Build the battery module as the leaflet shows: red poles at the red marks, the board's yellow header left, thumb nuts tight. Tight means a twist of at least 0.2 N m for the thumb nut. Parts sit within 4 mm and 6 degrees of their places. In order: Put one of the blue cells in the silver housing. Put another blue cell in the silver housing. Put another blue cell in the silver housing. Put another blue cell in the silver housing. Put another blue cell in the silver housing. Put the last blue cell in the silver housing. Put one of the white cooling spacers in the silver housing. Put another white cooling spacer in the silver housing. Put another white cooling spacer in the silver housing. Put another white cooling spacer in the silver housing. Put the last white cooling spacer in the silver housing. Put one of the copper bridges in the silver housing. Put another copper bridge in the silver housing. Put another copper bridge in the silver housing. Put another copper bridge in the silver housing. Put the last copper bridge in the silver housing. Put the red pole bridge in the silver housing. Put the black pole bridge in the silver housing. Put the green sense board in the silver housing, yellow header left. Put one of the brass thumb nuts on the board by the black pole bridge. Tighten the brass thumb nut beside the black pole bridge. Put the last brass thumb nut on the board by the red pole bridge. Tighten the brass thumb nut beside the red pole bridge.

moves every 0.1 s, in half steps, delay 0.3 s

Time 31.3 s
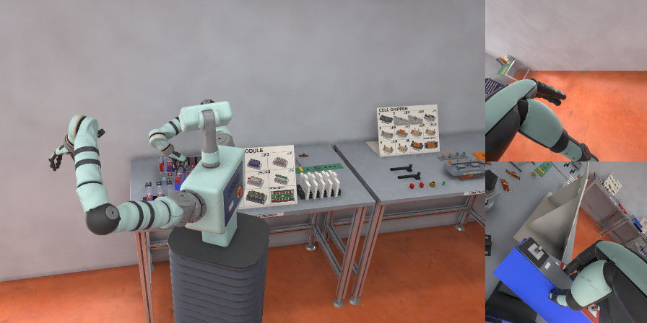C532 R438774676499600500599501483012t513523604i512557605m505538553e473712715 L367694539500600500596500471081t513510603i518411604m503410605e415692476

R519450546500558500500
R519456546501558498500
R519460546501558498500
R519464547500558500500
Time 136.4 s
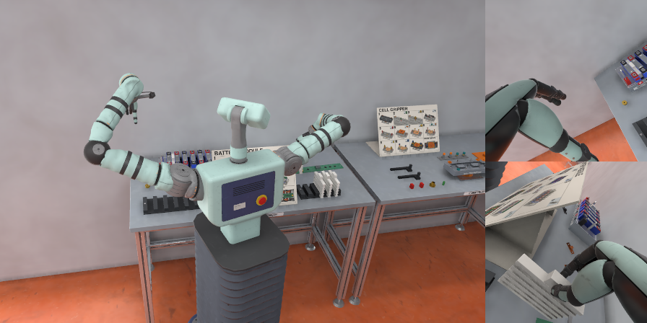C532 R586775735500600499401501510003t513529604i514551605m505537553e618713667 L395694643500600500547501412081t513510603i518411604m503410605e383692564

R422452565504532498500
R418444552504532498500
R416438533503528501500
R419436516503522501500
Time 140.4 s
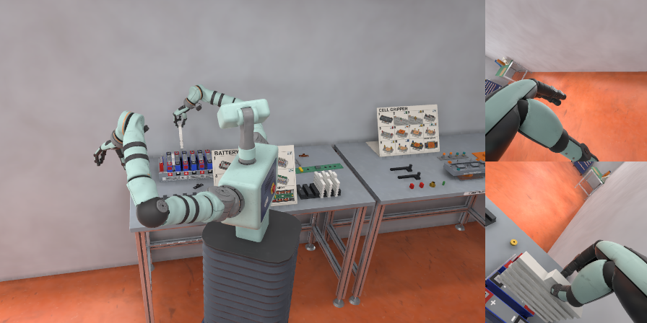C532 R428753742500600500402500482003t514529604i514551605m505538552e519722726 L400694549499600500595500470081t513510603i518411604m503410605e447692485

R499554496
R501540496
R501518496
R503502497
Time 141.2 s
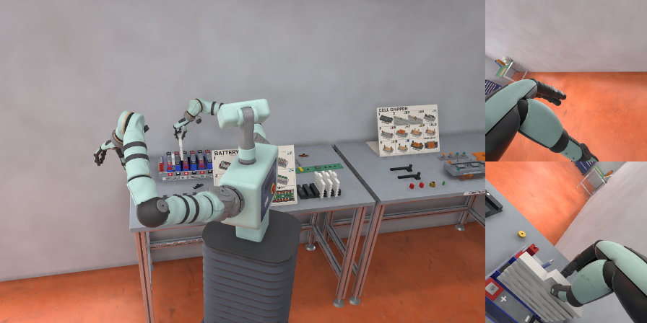C532 R428770741500600500402500481003t514529604i514551605m505538552e520728726 L401694549499600500595501470081t513510603i518411604m503410605e447692485

R501496498
R501494498
hold
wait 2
R501506496500498506500
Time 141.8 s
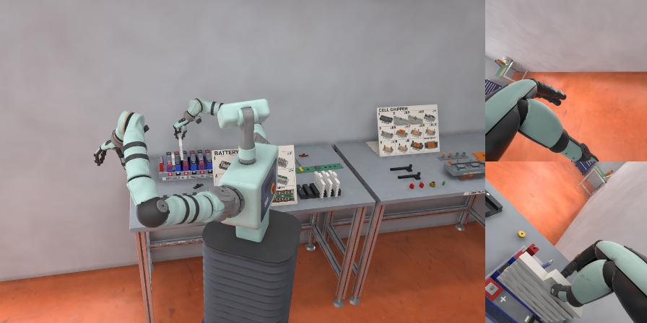C532 R428770741500600500402500481003t514529604i514551605m505538552e520728726 L401694549499600500595500470081t513510603i518411604m503410605e447692485

R502516494500498511500
R503514497502498507500
R503510497
R503508497
R503508499
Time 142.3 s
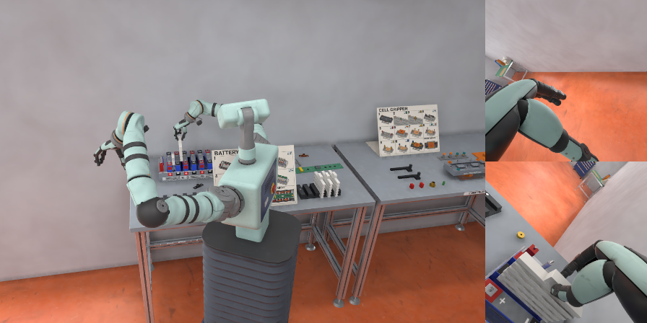C532 R428772741496600501402496480003t514529604i514551605m505538552e522730726 L400694549499600500595500470081t513510603i518411604m503410605e447692485

R501508498
R501508498
R503508499
R503508497
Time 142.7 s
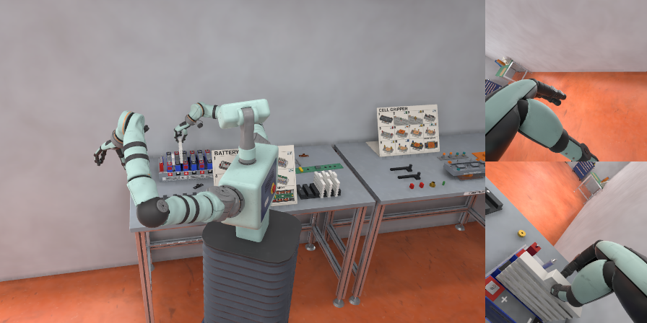C532 R428775741495600501402496480003t514529604i514551605m505538552e522731726 L400694549499600500595500470081t513510603i518411604m503410605e447692485

hold
hold
R501496498
hold
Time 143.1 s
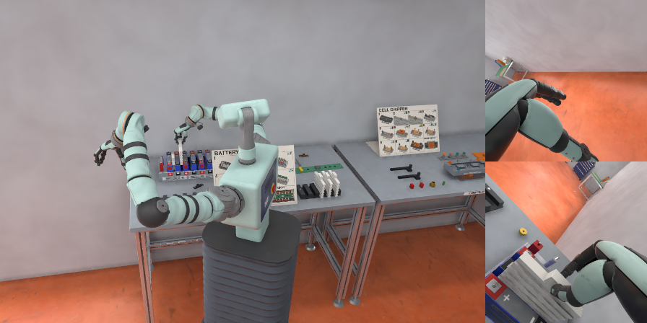C532 R428778741495600501402496480003t514529604i514551605m505538552e522732726 L401694549499600500595500470081t513510603i518411604m503410605e447692485

R501498498
R502508501496502501500
R501520503492502499500
R501522503494500498500
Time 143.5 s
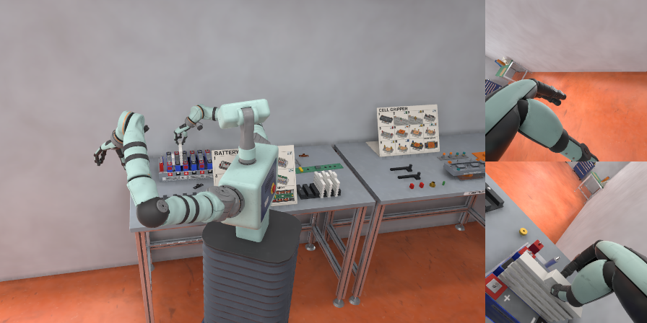C532 R427778741496600501402496480003t514529604i514551605m505538552e521733726 L401694549499600500595501470081t513510603i518411604m503410605e447692485

R501520498
R501514498
R502510501
R501506503
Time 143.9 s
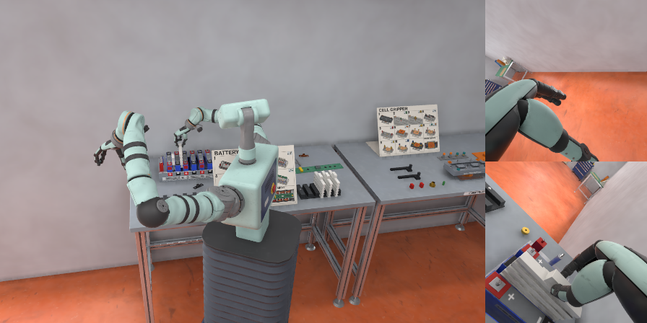C532 R427783741496600497402496480003t513529604i514551605m505538552e520736726 L400694549499600500595501470081t513510603i518411604m503410605e447692485

R501502504
R501500504
R499502504
R499506502
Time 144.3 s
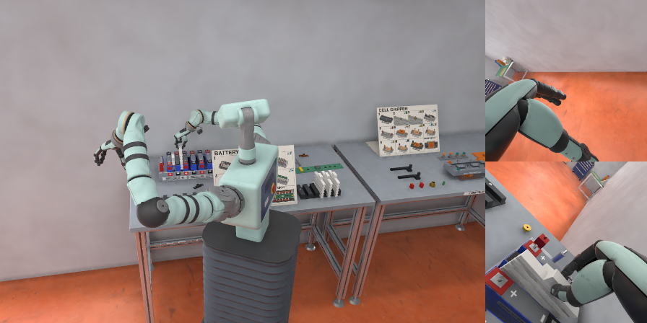C532 R427786743496600497402496480003t514529604i514551605m505538552e519737726 L401694549499600500595501470081t513510603i518411604m503410605e447692485

R503510499
R505514491504500501500
R505514487508500503500
R502508488t502511497i501488496
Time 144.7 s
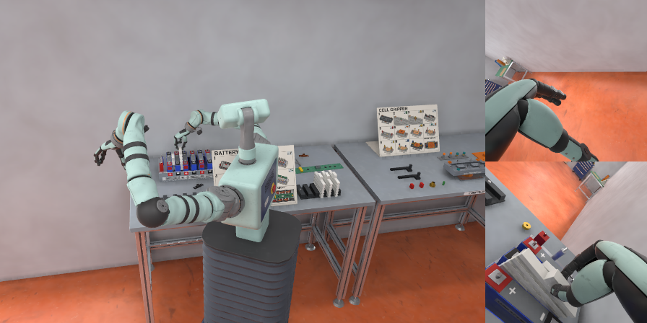C532 R427788743496600497402496481003t513529604i514551605m505538552e519738726 L400694549499600500595500470081t513510603i518411604m503410605e447692485

hold
R502502494
hold
R502500494t504512496
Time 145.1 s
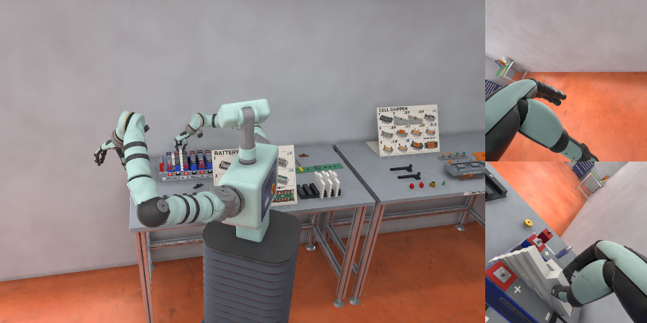C532 R427789742495600500402495481003t512529604i513551605m505538552e520739726 L401694549499600500595501470081t513510603i518411604m503410605e447692485

R502490494
R502480494
R501474496
R501470498
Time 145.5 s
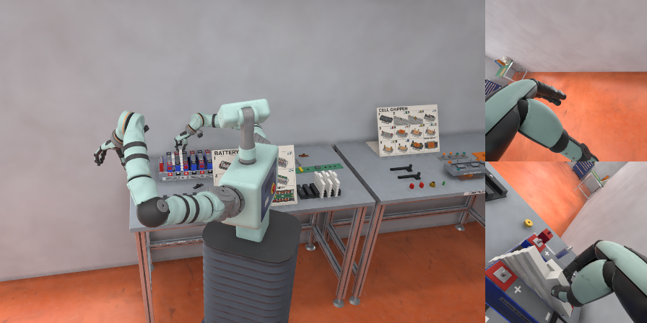C532 R427789742495600500402495480003t513529604i513551605m505538552e520738726 L401694549499600500595500470081t513510603i518411604m503410605e447692485

R503468499
R503470499
R501470498
R501472498
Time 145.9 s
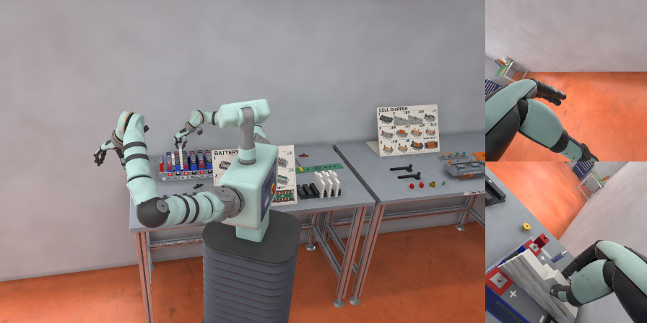C532 R427784742495600500402496480003t514529604i513551605m505538552e521735726 L400694549499600500595501470081t513510603i518411604m503410605e447692485

R503482497
hold
hold
hold
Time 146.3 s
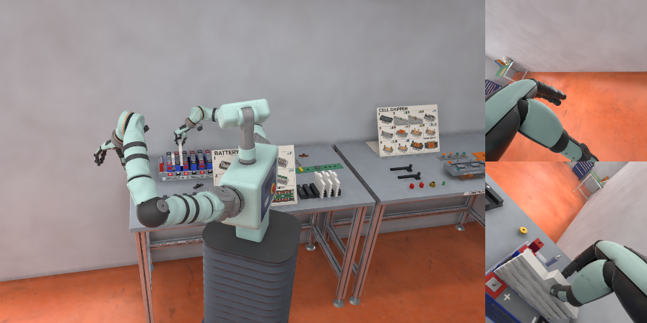C532 R427779742495600500402495480003t514529604i513551605m505538552e521733726 L401694549499600500595500470081t513510603i518411604m503410605e447692485

R503504497508500503500
R504514495513500505500
R502516494509500503500
R501516496
R501516498
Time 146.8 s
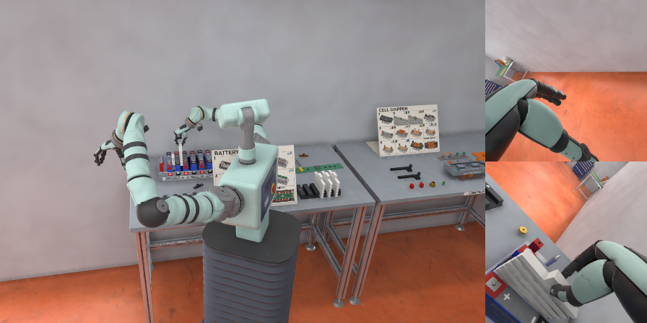C532 R428780742494600504402495480003t514529604i513551605m505538552e523733726 L400694549499600500595500470081t513510603i518411604m503410605e447692485

R502510501t501512496
R501504503
R501502504
R501502504
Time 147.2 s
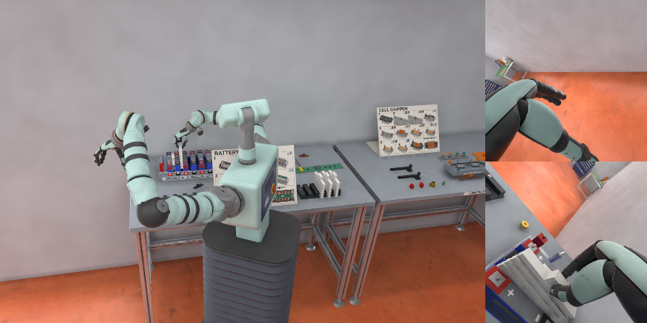C532 R427785741493600506402495480003t514529604i513551605m505538552e523735726 L401694549499600500595501470081t513510603i518411604m503410605e447692485

R501502504
R502506501
R501510496502500501500
R503512492506500500500
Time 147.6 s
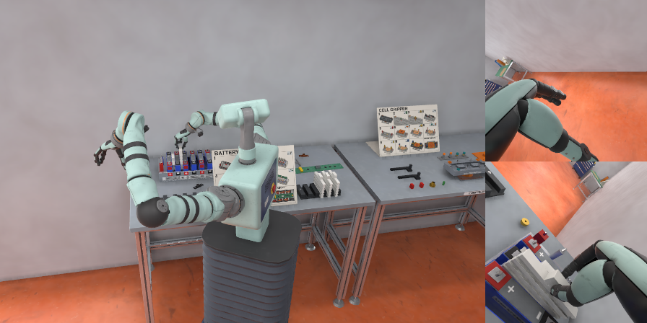C532 R427786743493600506402495480003t513529604i513551605m505538552e522736726 L401694549499600500595501470081t513510603i518411604m503410605e447692485

R504514489508500501500
R503508491
hold
hold
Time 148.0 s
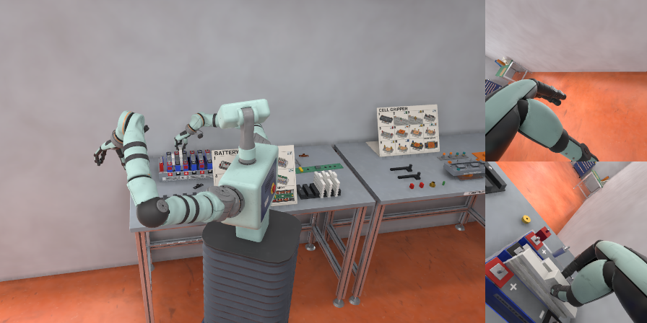C532 R427789742493599509402495480003t513529604i513551605m505538552e523737726 L401694549499600500595500470081t513510603i518411604m503410605e447692485

R502506494506502502500
R503516491509502503500
R505524491
R504530495
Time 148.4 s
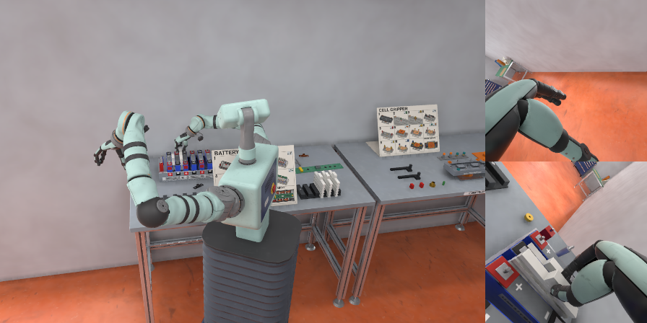C532 R427791742493599511402495480003t513529604i513551605m505538552e523737726 L401694549499600500595501470081t513510603i518411604m503410605e447692485

R501524498
R501514498
R503504499
R503498499
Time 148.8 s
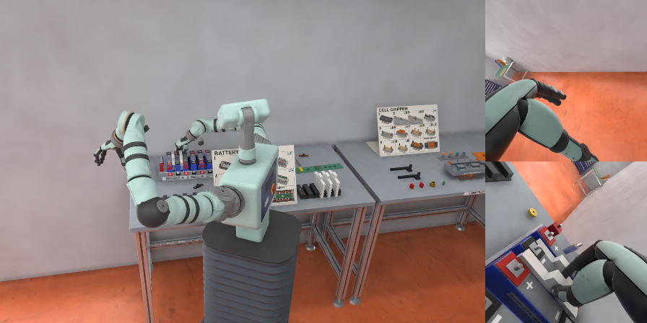C532 R428797741492599514402495480003t513529604i513551605m505538552e523740726 L401694549499600500595501470081t513510603i518411604m503410605e447692485

hold
hold
Rt501509497i501491497
Rt500503499i500497499
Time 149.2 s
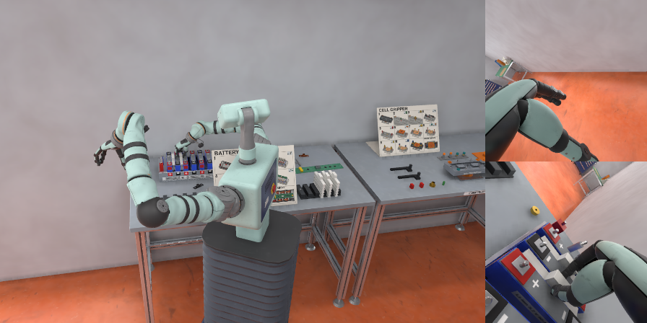C532 R428798741492599515402495480003t513529604i513551605m505538552e523741725 L401694549499600500595501470081t513510603i518411604m503410605e447692485

Rt500499500i500501500
Rt500499500i500501500
Rt500498500i500502500
Rt500497500i500502500
Rt500495500i500504500
Rt500495500i500503500
Rt501495500i500501500
Rt501496501
R503494499t501496501
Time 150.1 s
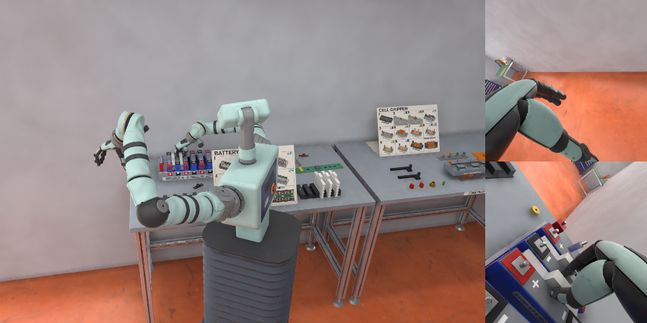C532 R428798741492599515402495480008t513526604i513555605m505538552e523741725 L400694549499600500595501470081t513510603i518411604m503410605e447692485

R503476499
R506454500500498500500m500500501
R525438502500492500500t499500500i500501500m500499505
R547428506498484499500i500502500m500498506
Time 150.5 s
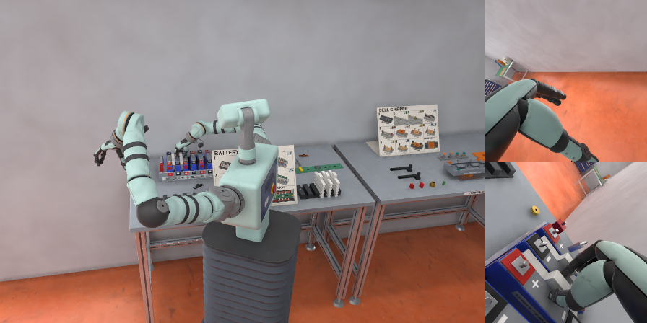C532 R428798741492599514402495480013t513521604i513555605m505538552e524740726 L400694549499600500595500470081t513510603i518411604m503410605e447692485

R564426510497478497500m500498505
R576430512495474496500m500500504
R583434512493470495500m500500504
R585434513493466495500m500501503
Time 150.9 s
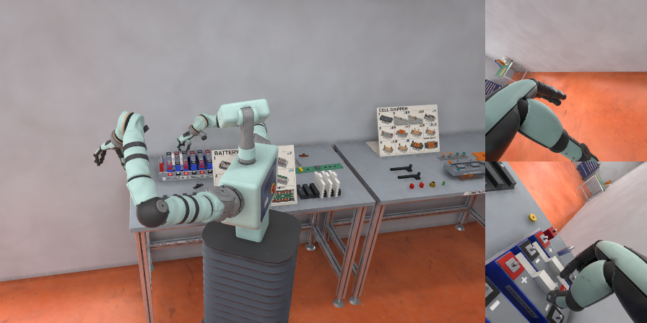C532 R435784742491599513404495472013t513521605i513557605m505536557e532729726 L400694549500600500595500470081t513510603i518411604m503410605e447692485

R582436514494464494500m500500502
R583436512494464494500m500500502
R585436513494464492500m500500501
R585436511494466492500
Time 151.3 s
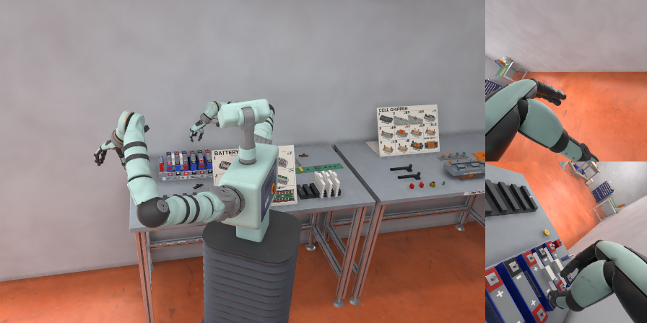C532 R453770745492599508413497451014t513521605i513558605m505536561e541715724 L401694549499600500595501470081t513510603i518411604m503410605e447692485

R585436511496468492500
R585434511496468492500
R581438510496472492500
R576444508498478495500
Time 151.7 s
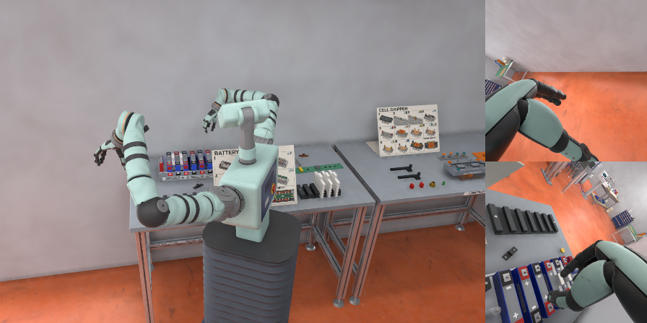C532 R471757747495600503429498430014t513521605i513558605m505536562e543700719 L401694549500600500595500470081t513510603i518411604m503410605e447692485

R564454506498484495500
R547464504499488496500
R527478503
R509492499
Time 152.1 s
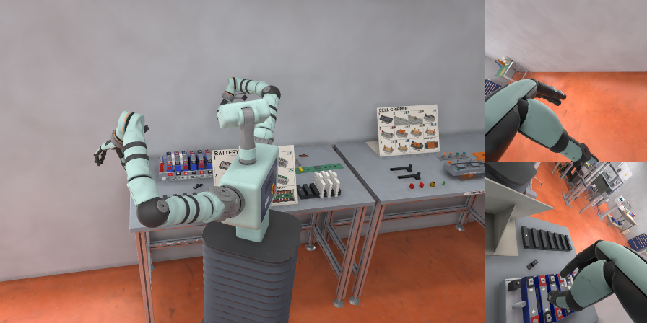C532 R487744750498600500443499418014t513521605i513558605m505536562e543690714 L401694549499600500595500470081t513510603i518411604m503410605e447692485

hold
hold
hold
hold
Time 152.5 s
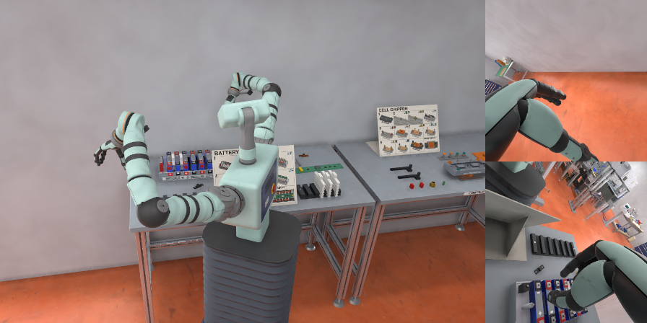C532 R492741750499600500446500416014t513521605i513558605m505536562e543689713 L401694549499600500595500470081t513510603i518411604m503410605e447692485

R505496498
hold
R503498497
hold
hold
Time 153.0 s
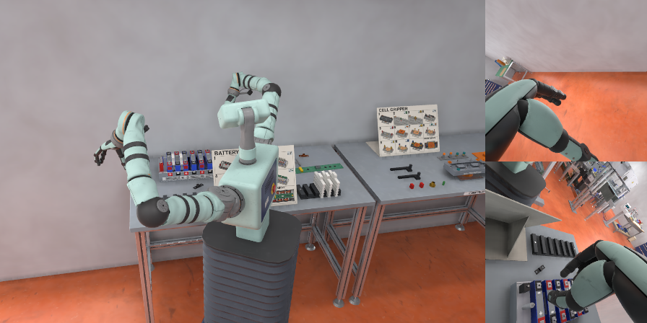C532 R492741750499600500446500416014t513521605i513558605m505536562e543689713 L401694549499600500595501470081t513510603i518411604m503410605e447692485

hold
B499501494
B498502484
B497503472
B495504461
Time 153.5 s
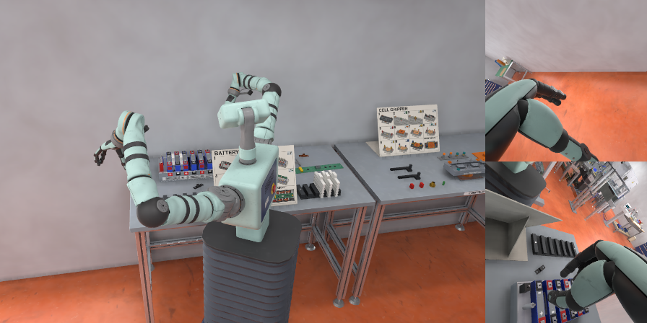C532 R493741750500600500446500416014t513521605i513558605m505536562e544689712 L400694550499600500595500470081t513510603i518411604m503410605e446692485

B494505451
B493506443
B492506436
B492507430
